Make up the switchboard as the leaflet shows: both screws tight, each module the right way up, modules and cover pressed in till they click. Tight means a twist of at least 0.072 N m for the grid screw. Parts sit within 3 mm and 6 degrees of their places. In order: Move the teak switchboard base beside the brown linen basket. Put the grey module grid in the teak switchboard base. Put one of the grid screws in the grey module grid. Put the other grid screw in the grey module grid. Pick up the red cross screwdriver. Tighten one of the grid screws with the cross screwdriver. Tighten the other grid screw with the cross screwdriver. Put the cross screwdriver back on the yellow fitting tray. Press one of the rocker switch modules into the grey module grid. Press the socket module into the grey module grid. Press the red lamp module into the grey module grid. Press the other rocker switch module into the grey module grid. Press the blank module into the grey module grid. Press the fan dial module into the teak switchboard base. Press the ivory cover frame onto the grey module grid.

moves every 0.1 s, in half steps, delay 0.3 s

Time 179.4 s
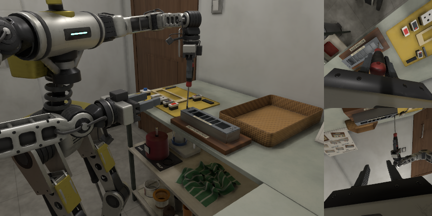C521 R492550407574500567433500574048e396542325 L527555487499600499526501597033e491502550

L502504501501542498500
hold
L502502501500502500500
hold
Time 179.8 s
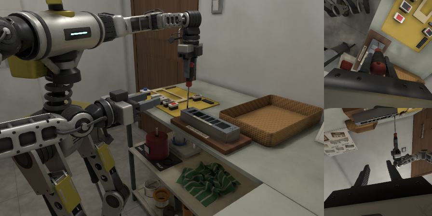C521 R492550407574500567433500574048e396542325 L527555487499600499567501574033e491502550

hold
L500494500501488498500
L500488500501470498500
L503488499500432500500
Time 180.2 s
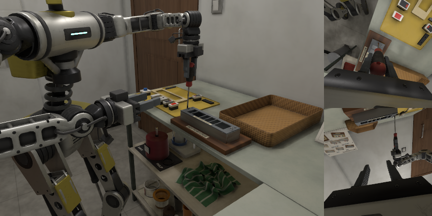C521 R492550407574500567433500574048e396542325 L527555487499600499569501572033e491503550

L503494499500398500500
L503498499500384500500
L500498500500382500500e501496498
L502500501500380500500
